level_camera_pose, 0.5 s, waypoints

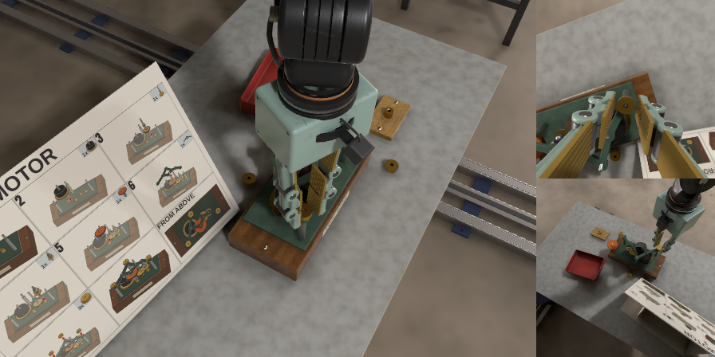R 55 690 445, 0 100 0, -85 0 -53, 32. Camera 834, 0 81 58, 100 0 0
R514673361500600500415500447032

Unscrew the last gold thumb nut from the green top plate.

R514673361500600500403500526032
